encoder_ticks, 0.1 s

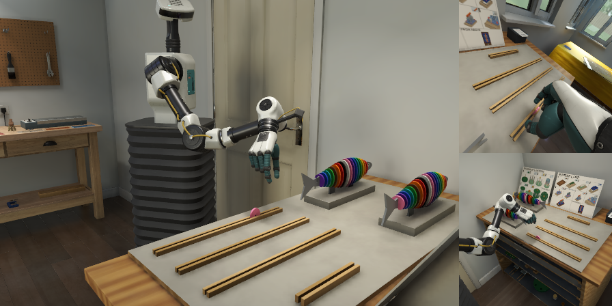R joints 34 20 76 -23 -101 92, 513 -500 136, 21 -8 -97, -24 -97 2, 26, tips 15 18 124, 15 75 125, 6 43 74, -10 41 66, -21 39 59. Torso joints 414. Base. Camera 653 -1526 439, -25 94 -22, 97 26 -1
2434,2279,2917,1788,899,3090,26,15,18,124,15,75,125,6,43,74,-10,41,66,-21,39,59,414,0,0,2048

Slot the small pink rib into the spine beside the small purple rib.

2432,2302,2860,1791,858,3218,26,15,18,124,15,75,125,6,44,74,-10,41,66,-21,39,59,414,0,0,2048
